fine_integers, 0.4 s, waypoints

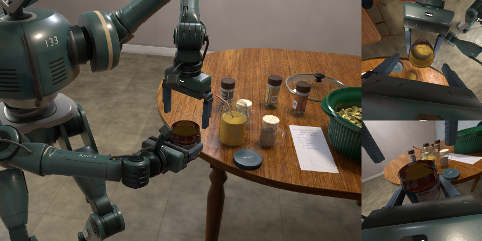R 413 305 103, -44 88 -18, 90 44 0, 80. L 412 306 185, 0 0 -100, -92 -38 0, 110. Camera 1099 -129 674, -72 44 -53, 51 86 3
41348,30482,10253,-9639,-15485,-7998,8020,41208,30633,18479,26085,-17481,-35,11000

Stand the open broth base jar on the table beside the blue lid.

41329,30481,10287,-9630,-15480,-8001,7058,41437,30478,14706,26087,-17479,-36,11000
